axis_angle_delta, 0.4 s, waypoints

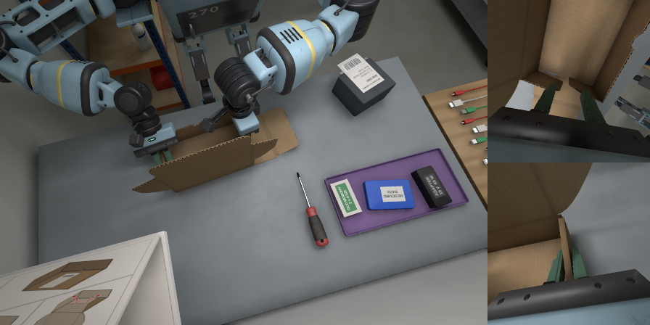R 542 -276 36, 68 4 -73, 5 -100 0, 14. L 509 -57 77, 0 -1 -100, -99 -12 0, 47. Base. Camera 807 -120 703, -32 6 -95, 30 95 -4

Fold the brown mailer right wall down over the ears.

right position: 0.0 0.0 -0.6; rotation: -0.21 -0.76 -0.61 0.3; gripper: 1.4
left position: 0.1 -0.1 -0.5; rotation: -0.43 0.18 -0.89 0.4; gripper: 4.7
base: 0.0 0.0 0.0
